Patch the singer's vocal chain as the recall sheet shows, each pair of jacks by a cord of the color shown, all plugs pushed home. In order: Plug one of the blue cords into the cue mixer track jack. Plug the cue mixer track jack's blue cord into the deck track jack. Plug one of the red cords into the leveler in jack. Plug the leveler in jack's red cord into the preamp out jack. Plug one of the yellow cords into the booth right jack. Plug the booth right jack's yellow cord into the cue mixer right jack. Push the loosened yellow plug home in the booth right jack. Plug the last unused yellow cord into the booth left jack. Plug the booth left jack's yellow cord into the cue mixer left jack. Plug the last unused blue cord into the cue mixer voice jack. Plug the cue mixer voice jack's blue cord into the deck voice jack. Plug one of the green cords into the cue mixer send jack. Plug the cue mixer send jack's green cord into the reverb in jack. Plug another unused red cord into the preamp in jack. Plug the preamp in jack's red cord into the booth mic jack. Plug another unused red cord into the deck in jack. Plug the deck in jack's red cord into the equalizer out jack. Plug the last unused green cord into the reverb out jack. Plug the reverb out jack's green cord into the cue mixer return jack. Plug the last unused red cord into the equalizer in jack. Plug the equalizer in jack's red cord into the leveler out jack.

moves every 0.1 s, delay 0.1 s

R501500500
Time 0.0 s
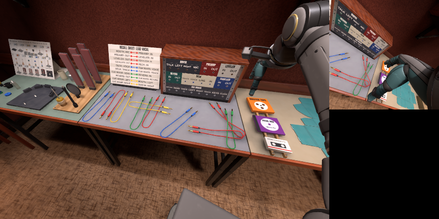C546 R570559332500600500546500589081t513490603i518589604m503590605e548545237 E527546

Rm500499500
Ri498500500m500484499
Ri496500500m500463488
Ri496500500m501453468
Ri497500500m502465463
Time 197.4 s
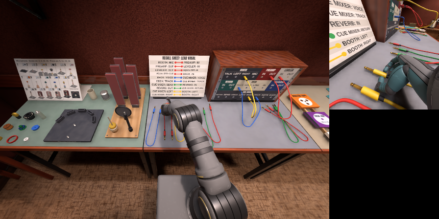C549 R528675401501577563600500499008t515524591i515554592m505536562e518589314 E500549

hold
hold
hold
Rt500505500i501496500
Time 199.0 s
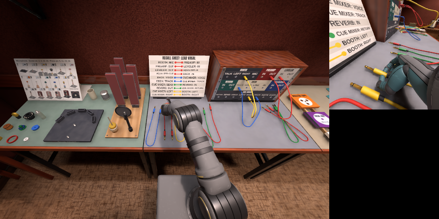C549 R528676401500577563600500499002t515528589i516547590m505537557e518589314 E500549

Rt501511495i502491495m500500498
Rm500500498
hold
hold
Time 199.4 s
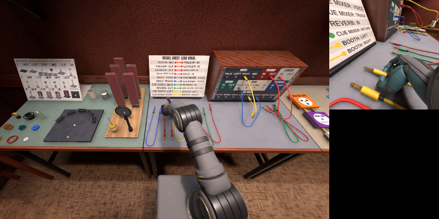C549 R528676401500577563600500499002t515528590i517547591m505537554e518589314 E500549

Rm500501499
R501499500
R501496499
R501490498
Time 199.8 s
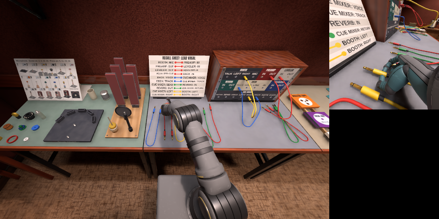C549 R528676401500577563600500499002t515528590i517547591m505538553e518589314 E500549

R501482497t501507497i500493497e498486494
R500473495502499500500t501505499i499496499m500500499
R500463491504499500500i499496498
R500453487509498500500t501505498
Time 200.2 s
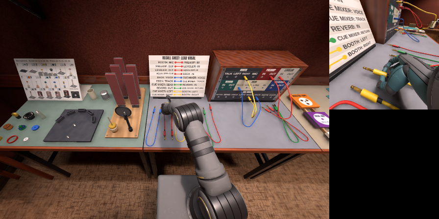C549 R528671400500577563600500499002t514528590i517548592m505538553e518585312 E500549

R500445484513496500500
R500440482517495501500
R500437481520494501500
R499437480523494502500t501506497i501494497
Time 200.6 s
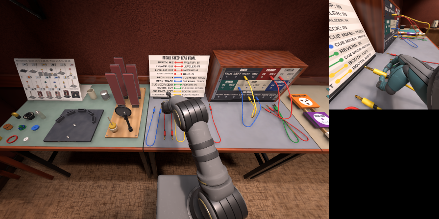C549 R527654396498569573600500503003t514528590i515548591m506538552e517571304 E500549

R499437480525493502500t501508497i501493497
R499437481527492503500t501509496i501492496
R500437482528492504500t502510495i502492495
R500437483529492505500t502511495i502491495
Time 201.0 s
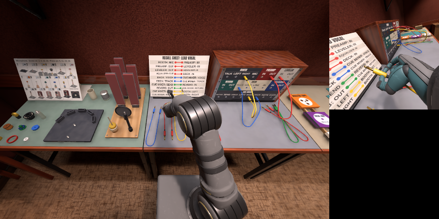C549 R527633390490547588599500511002t514528590i515548591m506538552e519558291 E500549

R499437484530491505500i502490495
R500436486530491506500
R500436487531491507500
R500435489530491508500
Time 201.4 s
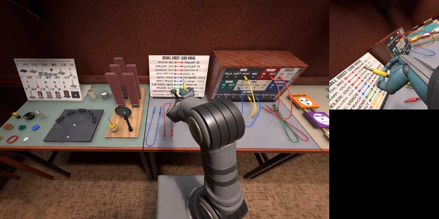C549 R526611385479515597598500521002t515529590i516548592m506538552e524551281 E500549

R500435490529492508500
R500435492528492509500
R500434492527492509500
R500434493526492509500
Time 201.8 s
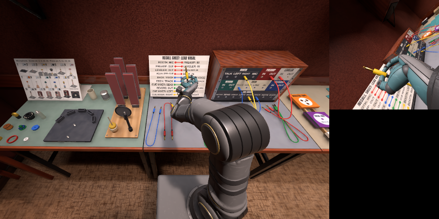C549 R525589381470481594595501530002t515529590i517547592m506538552e528548274 E500549

R500434493524493509500
R500434493521493508500
R500434493519494508500
R500433492515495506500
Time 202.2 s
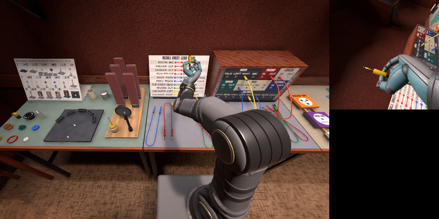C549 R525567379466454582592500539002t515529590i517547592m506538552e532546269 E500549

R500433492511497505500
R500434492
R500433491
R500438492
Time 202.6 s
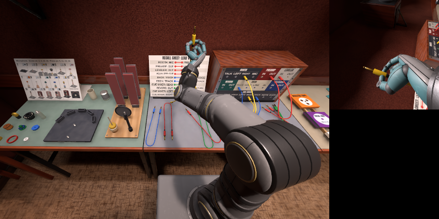C549 R525545376466441573590500543002t515529590i517547592m506538552e535545263 E500549

R500445493
R501456495
R501467496
R501477497
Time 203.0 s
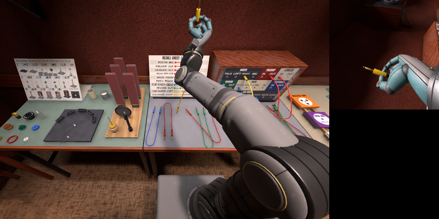C549 R524526373466440573590500543002t515529590i517547592m506538552e539544256 E500549

R501485499
R500492500
R500496501
R501498500
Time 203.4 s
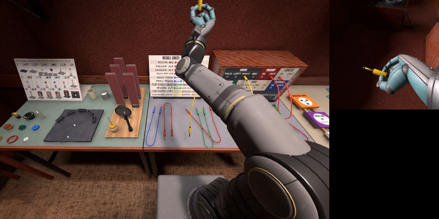C549 R524520372466440573590500543002t515529590i517547592m506538552e540544255 E500549

hold
hold
R501500501
hold
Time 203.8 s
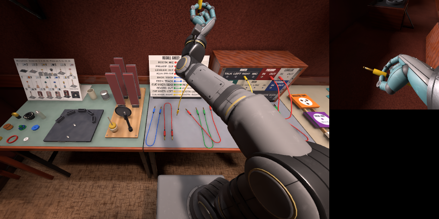C549 R524519372466440572590500543002t515529590i517547592m506538552e540544254 E500549

hold
hold
hold
R501500501
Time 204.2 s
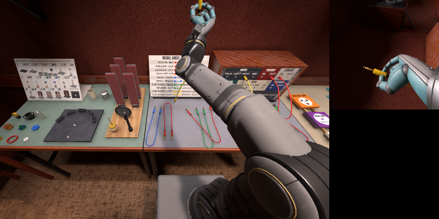C549 R524519372466440572590500543002t515529590i517547592m506538552e540544254 E500549

hold
hold
R501500501
hold
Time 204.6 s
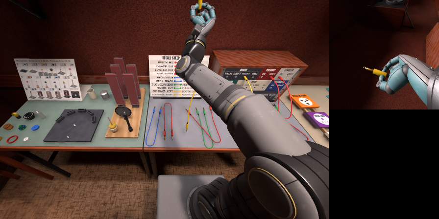C549 R524519372466440572590500543002t515529590i517547592m506538552e540544254 E500549

hold
hold
hold
hold
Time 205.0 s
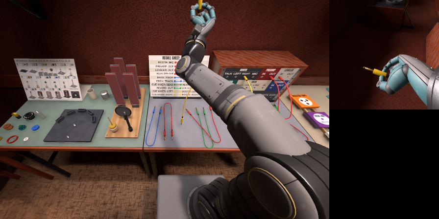C549 R524519372466440572590500543002t515529590i517547592m506538552e540544255 E500549

hold
hold
hold
hold
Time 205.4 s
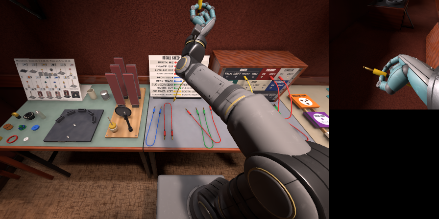C549 R524519372466440572590500543002t515529590i517547592m506538552e540544255 E500549

hold
hold
hold
hold
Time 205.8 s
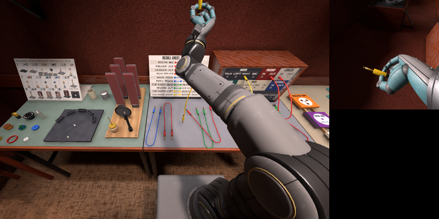C549 R524519372466440572590500543002t515529590i517547592m506538552e540544255 E500549

hold
hold
hold
hold
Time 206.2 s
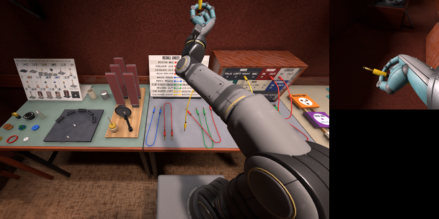C549 R524519372466440572590500543002t515529590i517547592m506538552e540544255 E500549

hold
hold
hold
hold
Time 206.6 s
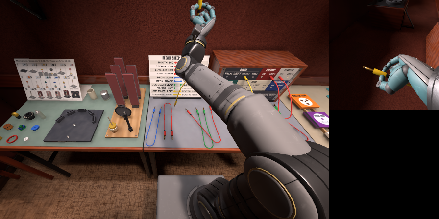C549 R524519372466440572590500543002t515529590i517547592m506538552e540544255 E500549

hold
hold
hold
hold
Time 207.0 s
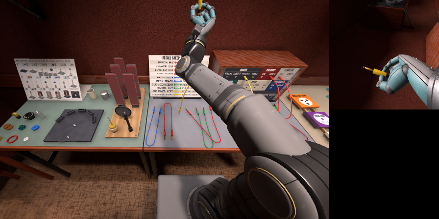C549 R524519372466440572590500543002t515529590i517547592m506538552e540544255 E500549

hold
hold
hold
hold
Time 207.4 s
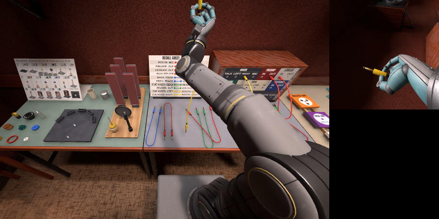C549 R524519372466440572590500543002t515529590i517547592m506538552e540544255 E500549

hold
hold
hold
hold
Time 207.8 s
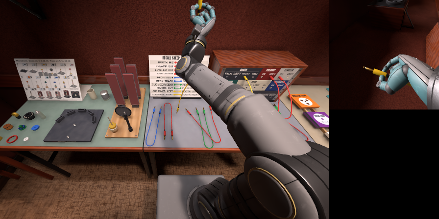C549 R524519372466440572590500543002t515529590i517547592m506538552e540544255 E500549

hold
hold
hold
hold
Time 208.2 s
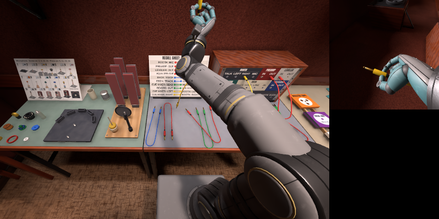C549 R524519372466440572590500543002t515529590i517547592m506538552e540544255 E500549

hold
hold
hold
hold
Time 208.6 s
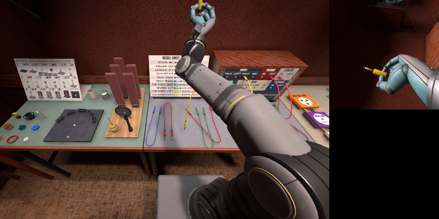C549 R524519372466440572590500543002t515529590i517547592m506538552e540544255 E500549

hold
hold
hold
hold
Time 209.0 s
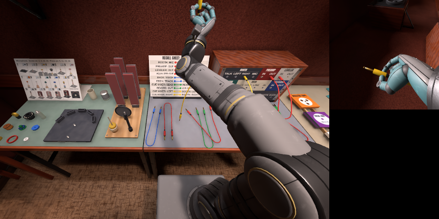C549 R524519372466440572590500543002t515529590i517547592m506538552e540544255 E500549

hold
hold
hold
hold
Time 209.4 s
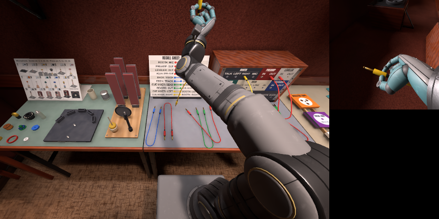C549 R524519372466440572590500543002t515529590i517547592m506538552e540544255 E500549

hold
hold
hold
hold
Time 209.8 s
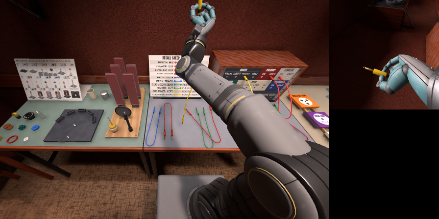C549 R524519372466440572590500543002t515529590i517547592m506538552e540544255 E500549

hold
hold
R501500500
R502500499
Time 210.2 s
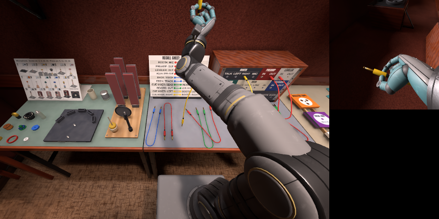C549 R524519372466440572590500543002t515529590i517547592m506538552e540544255 E500549

R504500496
R505500494
R507501491
R508501488
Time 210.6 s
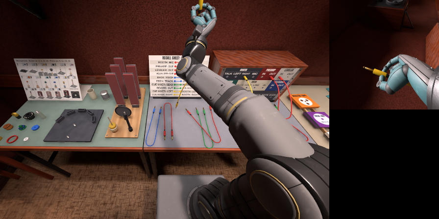C549 R525519371466440572590500543002t515529590i517547592m506538552e540544253 E500549

R510502486t503509495i501492495
R511502484t502506497i500495497
R512504484t502505498i499496498e513502484
R512505484
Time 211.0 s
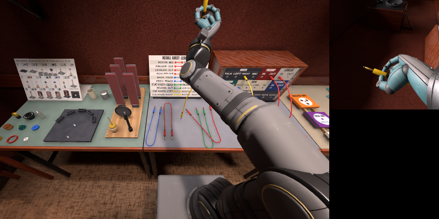C549 R528520367466440572590500543002t515528590i517548592m506538552e543545249 E500549

R511506484t501505498
R511507484
R511508485
R510510486
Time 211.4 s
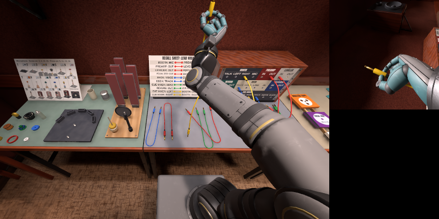C549 R531522361466440572590500543003t516528590i515548592m506538552e547546244 E500549

R509512488
R507514490
R506516493
R504517497
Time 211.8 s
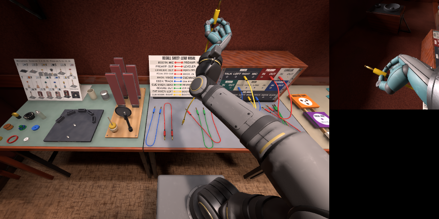C549 R534526357466440572590500543003t516528590i515548592m506538552e549547239 E500549

R506517502
R510517507
R518522513
R525528518498501499500
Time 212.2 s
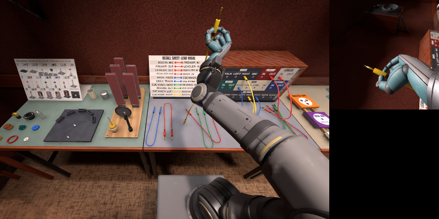C549 R536531356466440572590500543003t516528590i515548592m506538552e549547239 E500549

R533536522493504495500
R538542525487508491500
R542545525481511487500t499506497i501494496
R544546524477514485500t500507497i502493496
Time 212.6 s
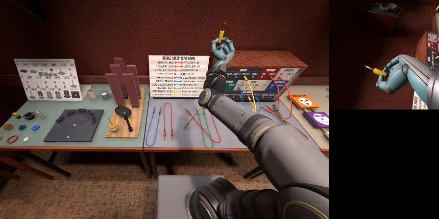C549 R545542362466446577592498540003t516528590i515548592m506538552e547546244 E500549

R543546523474516484500t500508496i501492495
R542545522472517483500t501509496i502491496
R540543521470517483500t501510495i502490495
R539541519469517484500t502511495
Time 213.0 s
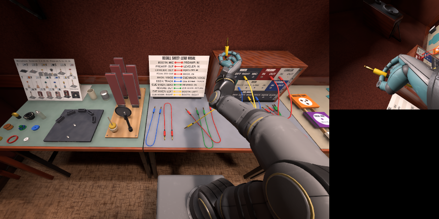C549 R559558370473474593596491525002t514528590i516548591m506538552e544545249 E500549

R538540518469517485500
R536539518469517485500
R535539519469517486500
R535539519468517487500
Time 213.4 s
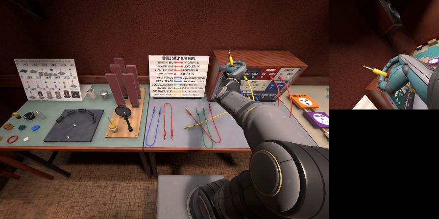C549 R572572377490511599597480512002t514529590i516547591m506538552e541544256 E500549

R536539519468517488500
R536539519468517488500
R537541520467517488500
R539542521467517489500
